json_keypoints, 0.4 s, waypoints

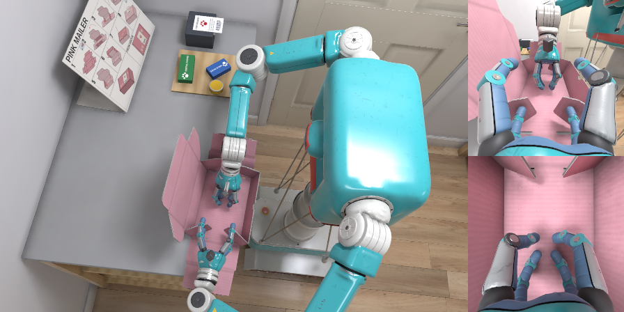R 375 123 870, 4 47 -88, 66 -68 -33, 29, tips 0 -22 123, 22 0 123, 0 20 122, -20 0 122. L 387 245 954, -8 -99 -10, -70 -2 71, 110, tips 0 62 123, 61 0 123, 0 -62 123, -62 0 123. Base. Camera 365 531 2115, 0 -42 -91, -99 -10 5
{"right": {"points": [369.6, 66.4, 975.6, 358.6, 139.4, 877.9, 390.5, 106.5, 861.8], "thumb": [0.0, -22.3, 123.2], "index": [21.7, 0.0, 122.6], "middle": [0.0, 19.7, 121.8], "ring": [-19.5, 0.0, 121.8]}, "left": {"points": [396.3, 364.3, 966.1, 341.4, 244.1, 1000.6, 433.1, 246.3, 908.1], "thumb": [0.0, 61.9, 123.3], "index": [61.2, 0.0, 123.5], "middle": [0.0, -61.8, 123.3], "ring": [-61.8, 0.0, 123.4]}, "base": [0.0, 0.0, 0.000]}

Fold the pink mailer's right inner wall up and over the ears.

{"right": {"points": [370.2, 66.1, 970.6, 356.6, 141.4, 874.0, 393.1, 103.6, 855.5], "thumb": [0.0, -22.4, 123.2], "index": [22.1, 0.0, 122.8], "middle": [0.0, 26.2, 124.9], "ring": [-27.0, 0.0, 124.9]}, "left": {"points": [396.2, 353.9, 965.3, 353.8, 234.1, 987.2, 420.4, 235.6, 919.9], "thumb": [0.0, 42.6, 123.3], "index": [36.4, 0.0, 122.9], "middle": [0.0, -36.5, 122.8], "ring": [-36.9, 0.0, 122.9]}}
